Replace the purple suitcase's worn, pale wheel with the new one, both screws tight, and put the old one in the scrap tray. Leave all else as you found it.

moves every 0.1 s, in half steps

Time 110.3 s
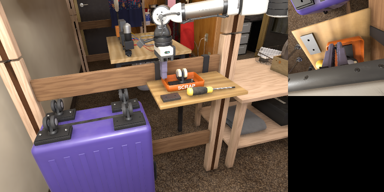C530 R509577423500600500482500598008e597511399

R378510420500498500500
R378510420
R379510422503498501500
R380512424503496501500
R384514424
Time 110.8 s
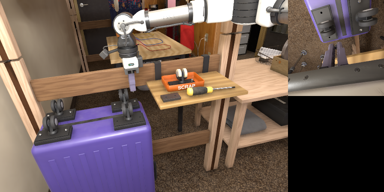C530 R478579404500600500480500598008e568514391

R406532438
R439556460
R470576481
R489580493
R497566499
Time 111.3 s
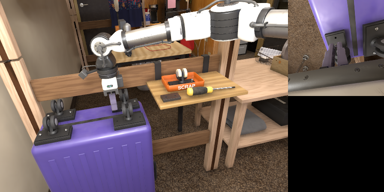C530 R464594394500600500480500598008e553522383

R501540502
R501518502
R500506500
hold
hold
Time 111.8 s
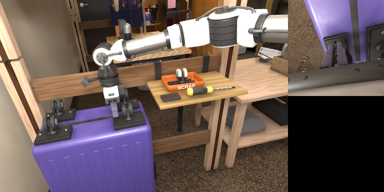C530 R464599394500600500480500598008e552525382

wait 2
R502508499496500499500
R503514497493500498500
R503518497495500498500
R499512498
R500510500
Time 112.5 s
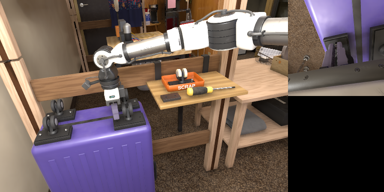C530 R464602394501600497480503598008e552527382

R500508500
R500508500
R500508500
hold
hold
